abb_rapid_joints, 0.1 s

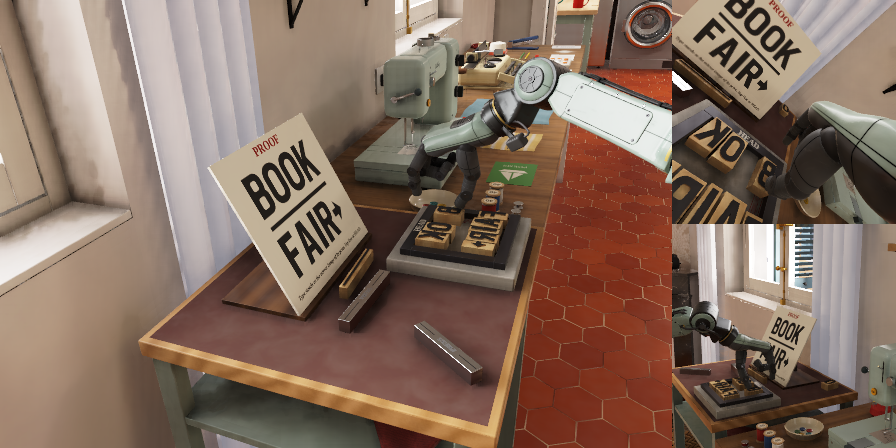R joints 46 -6 108 22 -59 -40, 472 -286 77, 15 -16 -98, 96 -20 18, 40, tips 20 15 149, 19 95 150, 8 52 89, -13 48 79. Torso joints 740. Base. Camera 452 657 484, 20 -88 -44, -98 -19 -6
MoveAbsJ [45.7,-5.7,107.9,22.1,-59.2,-39.5], vmax, fine, tool0;
g_MoveTo 40.0;
Set_thumb [19.9,14.6,148.6];
Set_index [19.4,95.1,149.8];
Set_middle [8.3,52.4,89.1];
Set_ring [-13.4,48.4,79.1];
Set_torso [740.0];
Set_base [0.0,0.0,0.0];

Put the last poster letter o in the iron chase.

MoveAbsJ [45.4,-1.5,102.0,27.0,-54.0,-43.1], vmax, fine, tool0;
g_MoveTo 37.1;
Set_thumb [19.4,16.8,148.6];
Set_index [19.3,94.9,149.8];
Set_middle [8.3,52.4,89.3];
Set_ring [-13.5,48.4,79.3];
Set_base [0.1,0.0,0.0];
